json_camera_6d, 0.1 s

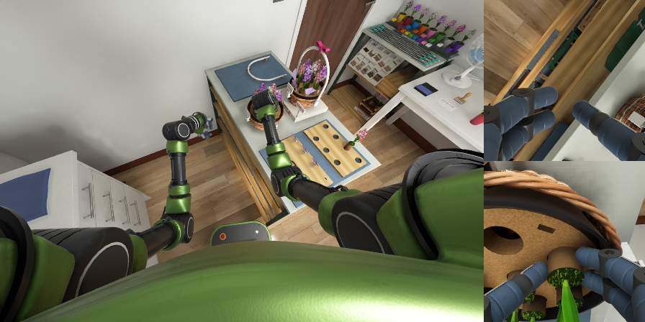R 110 -265 903, -19 6 98, -90 38 -20, 24, tips 0 -22 145, 12 18 146, -12 21 146. L -163 -153 806, 20 9 98, 43 -90 -1, 13, tips 0 16 145, 12 -14 146, -12 -15 146. Base. Camera 804, 0 -45 -89
{"right": {"position": [0.110, -0.265, 0.903], "rotation": [0.388, 0.921, 0.016, -0.902, 0.384, -0.196], "gripper": 0.024, "thumb": [0.000, -0.022, 0.145], "index": [0.012, 0.018, 0.146], "middle": [-0.012, 0.021, 0.146]}, "left": {"position": [-0.163, -0.153, 0.806], "rotation": [-0.882, -0.419, 0.215, 0.428, -0.904, -0.008], "gripper": 0.013, "thumb": [0.000, 0.016, 0.145], "index": [0.012, -0.014, 0.146], "middle": [-0.012, -0.015, 0.146]}, "base": [0.000, 0.000, 0.000]}

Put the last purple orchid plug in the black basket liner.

{"right": {"position": [0.110, -0.265, 0.903], "rotation": [0.388, 0.921, 0.016, -0.902, 0.384, -0.196], "gripper": 0.009, "thumb": [0.000, -0.020, 0.145], "index": [0.012, 0.017, 0.146], "middle": [-0.012, 0.019, 0.146]}, "left": {"position": [-0.163, -0.153, 0.806], "rotation": [-0.882, -0.419, 0.215, 0.428, -0.904, -0.008], "gripper": 0.014, "thumb": [0.000, 0.016, 0.145], "index": [0.012, -0.015, 0.146], "middle": [-0.012, -0.015, 0.146]}, "base": [0.000, 0.000, 0.000]}
